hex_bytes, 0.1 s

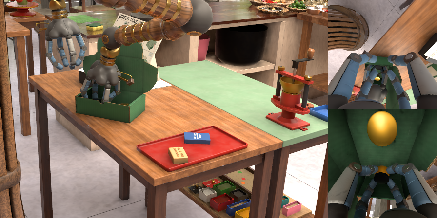R -232 690 1790, -23 96 18, -89 -13 -43, 42, tips 0 -31 179, 28 2 176, 0 31 179, -34 0 180. L -353 557 1852, 16 98 -7, -49 14 86, 50, tips 0 35 179, 35 0 179, 0 -35 179, -34 0 179. Base. Camera 724, 1 37 93, 100 -4 0

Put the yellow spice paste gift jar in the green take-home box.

7F97FF7E9800800800C5880080080080E8017FE80080D7FD800800800800800800800800800BE3800800800800800800800800800800800800800800800
